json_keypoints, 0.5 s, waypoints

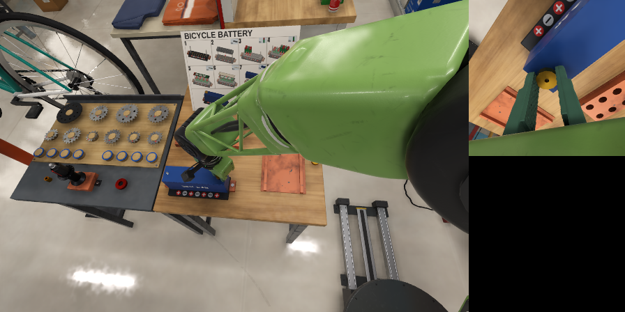R 874 125 91, 0 0 -100, 99 16 0, 24. Camera 595 225 727, 41 -25 -88, -69 -71 -12
{"arm": {"points": [874.3, 124.6, 211.1, 852.4, 121.1, 91.1, 895.9, 128.1, 91.0]}}

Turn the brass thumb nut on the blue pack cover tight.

{"arm": {"points": [874.7, 125.2, 211.5, 861.2, 135.2, 91.5, 887.3, 114.8, 91.5]}}
